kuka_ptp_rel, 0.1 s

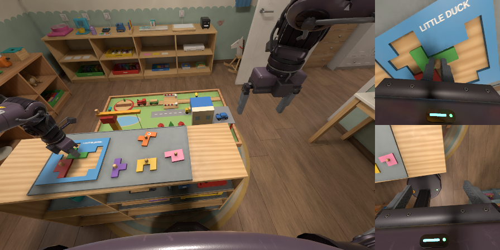R joints -24 142 44 111 -77 45 147, 425 -238 338, 0 0 -100, 0 -100 0, 110. L joints 99 65 -125 73 -66 12 -109, 472 504 43, 0 0 -100, -46 -89 0, 13. Torso joints 696. Base. Camera 123 -12 626, 65 -2 -76, -4 -100 -1

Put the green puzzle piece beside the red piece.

L: PTP_REL {A1 -0.14, A2 -0.08, A3 -0.01, A4 -0.06, A5 0.13, A6 0.02, A7 0.05}
L: GRIP(0.3)
